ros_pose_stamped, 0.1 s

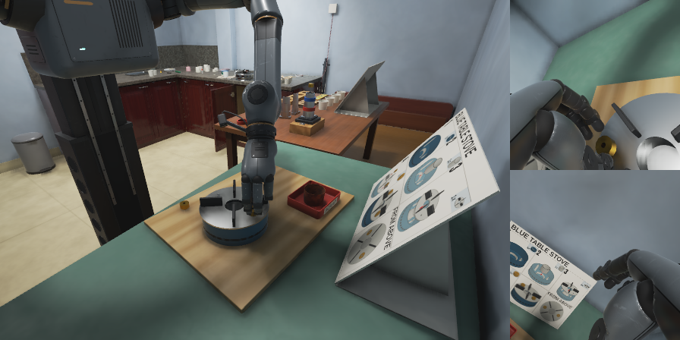R 598 71 558, 0 0 -100, 100 0 0, 96, tips 17 -13 122, 29 106 123, 6 107 125, -18 107 121. L 563 -15 101, 0 1 -100, -54 84 0, 27, tips 17 -25 124, 26 -69 125, 6 -69 124, -13 -40 66. Camera 823 -386 424, -50 73 -47, 83 56 -1
right_pose: {position: {x: 0.5979, y: 0.0706, z: 0.5577}, orientation: {x: 0.707, y: 0.707, z: -0.001, w: 0.000}}
right_gripper: {position: 0.0960}
right_thumb: {thumb_x: 0.0168, thumb_y: -0.0127, thumb_z: 0.1219}
right_index: {index_x: 0.0291, index_y: 0.1059, index_z: 0.1235}
right_middle: {middle_x: 0.0056, middle_y: 0.1070, middle_z: 0.1246}
right_ring: {ring_x: -0.0180, ring_y: 0.1068, ring_z: 0.1211}
left_pose: {position: {x: 0.5627, y: -0.0146, z: 0.1006}, orientation: {x: -0.279, y: 0.960, z: 0.003, w: 0.002}}
left_gripper: {position: 0.0275}
left_thumb: {thumb_x: 0.0172, thumb_y: -0.0248, thumb_z: 0.1236}
left_index: {index_x: 0.0255, index_y: -0.0689, index_z: 0.1250}
left_middle: {middle_x: 0.0056, middle_y: -0.0687, middle_z: 0.1241}
left_ring: {ring_x: -0.0131, ring_y: -0.0400, ring_z: 0.0657}

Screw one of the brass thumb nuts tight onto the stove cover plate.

right_pose: {position: {x: 0.5983, y: 0.0691, z: 0.5575}, orientation: {x: 0.707, y: 0.707, z: 0.000, w: 0.000}}
left_pose: {position: {x: 0.5639, y: -0.0171, z: 0.1009}, orientation: {x: -0.517, y: 0.856, z: 0.001, w: 0.005}}
left_gripper: {position: 0.0277}
left_thumb: {thumb_x: 0.0174, thumb_y: -0.0252, thumb_z: 0.1237}
left_index: {index_x: 0.0255, index_y: -0.0688, index_z: 0.1250}
left_middle: {middle_x: 0.0056, middle_y: -0.0688, middle_z: 0.1240}
left_ring: {ring_x: -0.0131, ring_y: -0.0406, ring_z: 0.0664}
